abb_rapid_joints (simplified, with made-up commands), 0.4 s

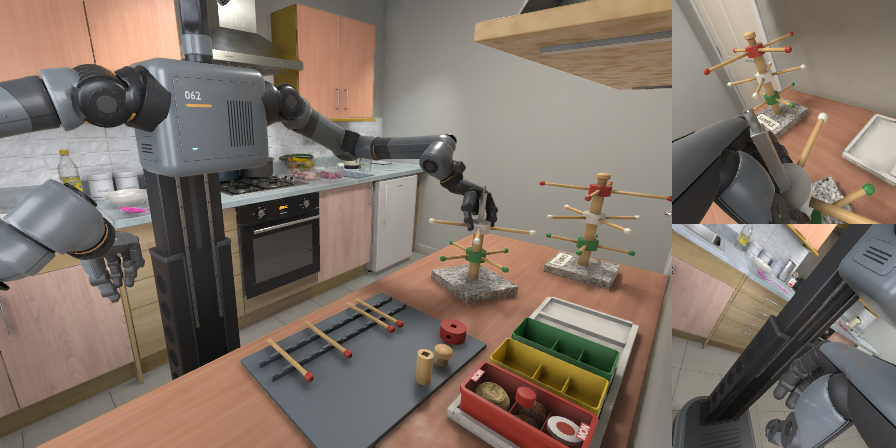R joints -19 79 -9 113 -71 97 54, 226 -299 189, -15 12 -98, -76 62 19, 22, tips 17 27 123, 25 66 125, 6 66 124, -13 40 66. L joints 5 63 0 90 -146 62 -104, 586 496 194, 32 -14 -94, -48 -88 -3, 47, tips 18 -11 124, 26 -75 125, 6 -74 125, -14 -43 56. Torso joints 831. Base. Camera 873 -457 474, -62 72 -30, 76 65 0
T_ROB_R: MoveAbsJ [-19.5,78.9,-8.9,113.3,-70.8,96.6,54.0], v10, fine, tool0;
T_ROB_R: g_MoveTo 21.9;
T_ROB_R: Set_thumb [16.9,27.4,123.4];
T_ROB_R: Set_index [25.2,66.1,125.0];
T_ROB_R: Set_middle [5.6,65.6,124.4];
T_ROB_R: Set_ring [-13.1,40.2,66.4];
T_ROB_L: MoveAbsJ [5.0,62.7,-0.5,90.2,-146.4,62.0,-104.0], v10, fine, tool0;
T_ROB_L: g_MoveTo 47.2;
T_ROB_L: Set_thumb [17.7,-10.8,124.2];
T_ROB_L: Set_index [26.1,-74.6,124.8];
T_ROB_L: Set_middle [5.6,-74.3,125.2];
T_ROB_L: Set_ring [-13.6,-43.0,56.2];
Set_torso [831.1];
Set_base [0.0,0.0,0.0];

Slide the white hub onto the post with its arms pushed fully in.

T_ROB_R: MoveAbsJ [-19.1,78.8,-9.2,113.3,-70.8,96.7,54.3], v10, fine, tool0;
T_ROB_R: g_MoveTo 22.5;
T_ROB_R: Set_thumb [16.9,27.5,123.4];
T_ROB_R: Set_index [25.0,66.6,124.8];
T_ROB_R: Set_middle [5.6,64.8,124.1];
T_ROB_R: Set_ring [-13.1,40.1,66.5];
T_ROB_L: MoveAbsJ [5.1,62.3,-1.0,89.3,-146.7,61.2,-104.1], v10, fine, tool0;
T_ROB_L: g_MoveTo 31.9;
T_ROB_L: Set_thumb [17.6,-27.0,122.7];
T_ROB_L: Set_index [27.0,-67.6,123.8];
T_ROB_L: Set_middle [4.6,-66.0,122.7];
T_ROB_L: Set_ring [-13.5,-43.1,56.2];
